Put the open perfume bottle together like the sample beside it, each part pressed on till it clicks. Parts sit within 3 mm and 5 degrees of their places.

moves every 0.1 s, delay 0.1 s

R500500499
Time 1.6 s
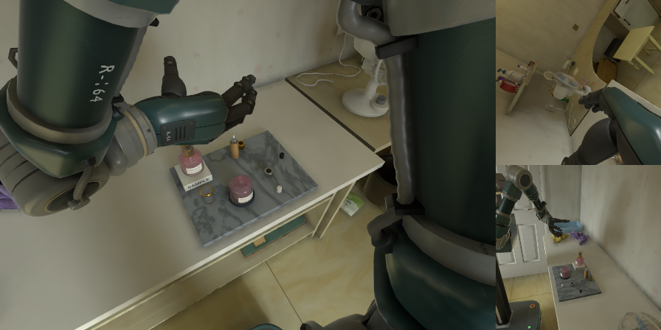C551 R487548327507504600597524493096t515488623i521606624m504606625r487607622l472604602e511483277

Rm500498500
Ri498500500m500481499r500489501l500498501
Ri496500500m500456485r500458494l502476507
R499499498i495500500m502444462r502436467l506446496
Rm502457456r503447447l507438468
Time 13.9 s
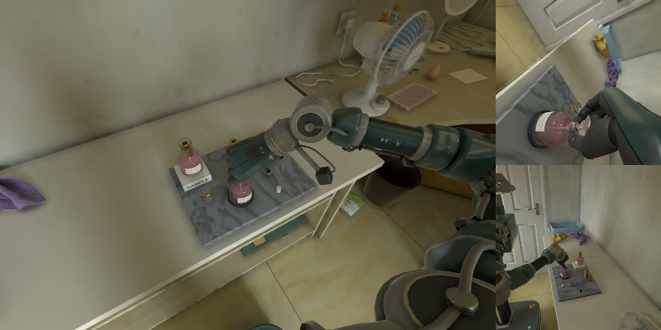C551 R496614329475590535415497447005t515534624i515563625m506545562r489543556l478542551e603571299

Rt500499500
Rt500499500i500502500
Rt500498500i500502500
Rt500496500i500504500
Ri500502500
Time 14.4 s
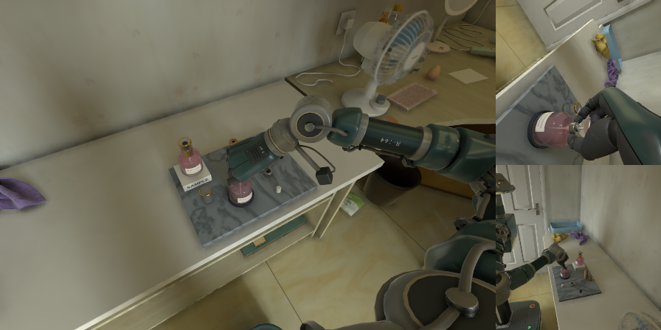C551 R496614329475590535415497447009t514531624i515566625m506545562r489543556l478542551e603571299

Rt500495500m500499504r500499502l500499501
Rm500499506r500498506l501498505
R500498499t501497500r500499504l500499503
R500490499m500501505r501497504l501498505
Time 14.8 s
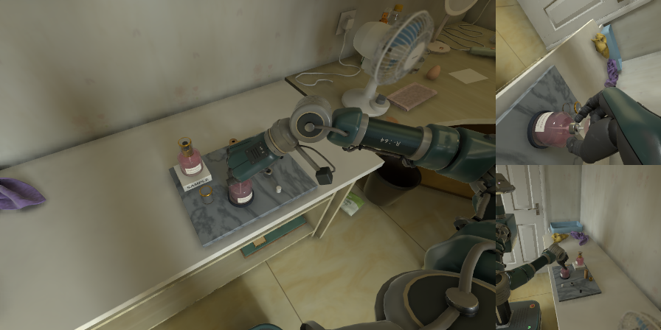C551 R496614329475590535415497447015t514526624i515568625m506544567r490542559l478540554e603571299

R500482499i500501500m500501504r501498504l501499504
R502482500500500501500
R504486501m500500502r500500502
R508491504499500501500m500500502r500500502l500500502
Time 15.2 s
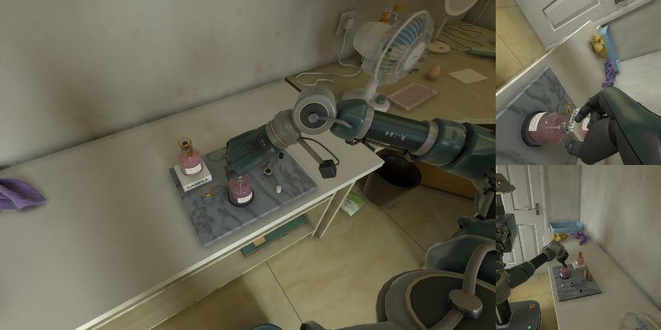C551 R497608330474590535415496447017t515525624i516569625m506545571r491539564l479539558e604569299

R510497505l500500501
R508502503
R504505501m500499501r499501501
R501508500
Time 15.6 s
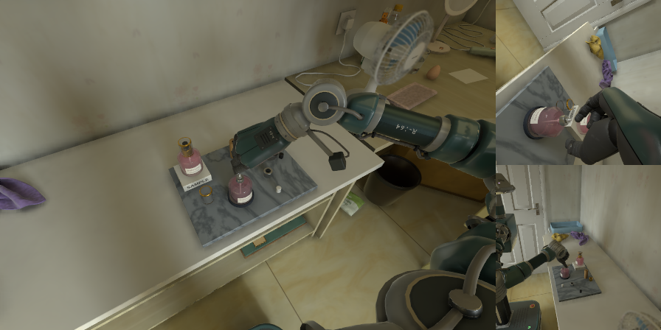C551 R500607332473590534416495447017t515525624i516569625m506545573r491539565l479539559e605568297

R499509499m500499501
R499510498
R500513499i500500501
R500516499
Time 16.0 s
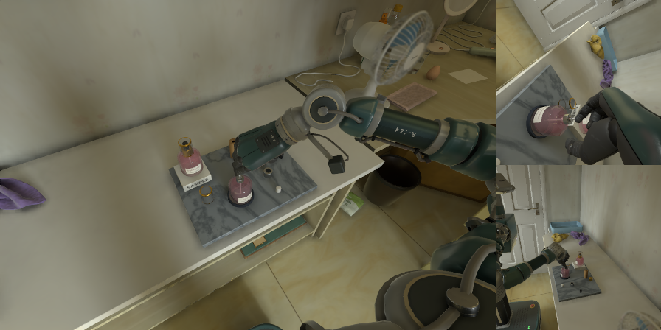C551 R500609332472590535416495447015t515525624i515567624m506543574r490540566l479539559e606568297

R500518499
R501520500i500502502
R501521500i500503502
Ri500504503
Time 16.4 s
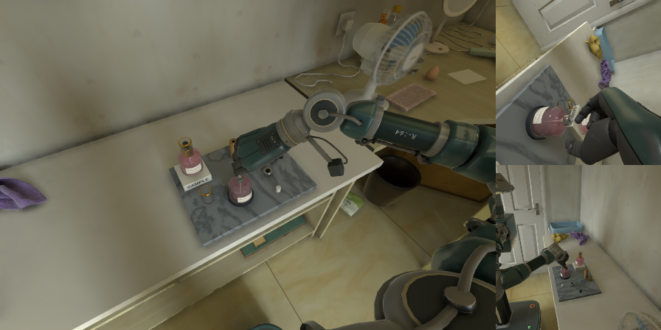C551 R500610333470589535416493447015t515525624i515566624m506543574r490540566l479539559e606568297

R501519500
R501512500
R500503500i500505502
R499493500i501504501
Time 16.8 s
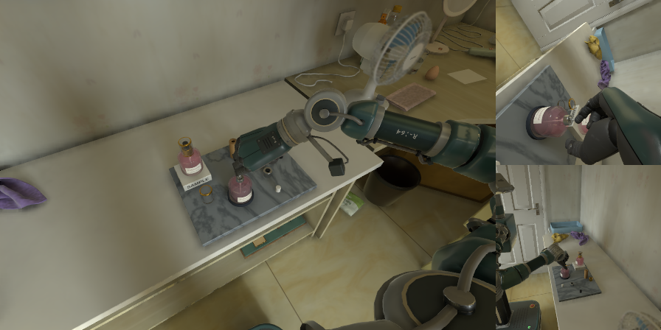C551 R500609332471589534416493447016t515525624i514568626m506543574r490540566l479539559e606568297

R498486500
R498487499i501501500
R499493498i500498499
R500498498i499497499
